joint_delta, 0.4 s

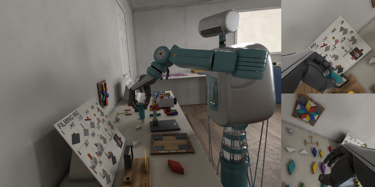R joints 119 63 -91 139 74 -106 105, 408 -278 286, 0 0 -100, 82 -57 0, 31, tips 15 24 124, 24 69 126, 7 70 125. L joints 107 75 -89 107 72 -67 39, 530 390 254, 1 0 -100, -100 -5 -1, 15, tips 15 -30 124, 24 -61 125, 6 -59 125. Torso joints 292. Base. Camera 454 1119 454, 10 -98 -19, -99 -8 -8

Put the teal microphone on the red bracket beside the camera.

R500500500500500500500501t499500500i500500500m500500500 L529444483663448418714485t502477492i498513496m500511495
